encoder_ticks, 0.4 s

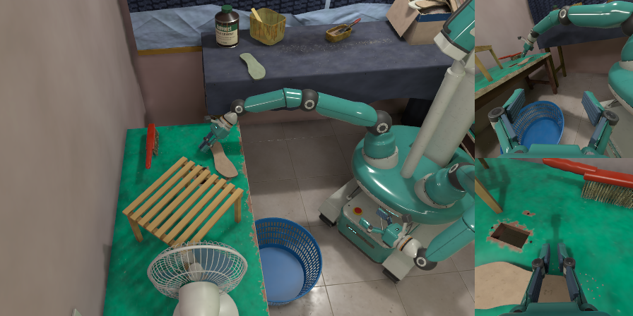R joints 36 52 38 15 35 138, 696 -621 562, 75 -15 -65, -19 -98 0, 14. L joints 15 40 113 64 76 12, 440 59 573, -5 -100 -7, -96 7 -27, 96. Torso joints 109. Camera 1303 364 1752, -42 -52 -74, -77 64 -1
2458,2640,2481,2220,2446,3615,14,2213,2502,3332,2771,2917,2182,96,109

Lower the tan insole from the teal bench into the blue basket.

2462,2641,2503,2236,2426,3596,14,2213,2502,3332,2771,2917,2182,96,109
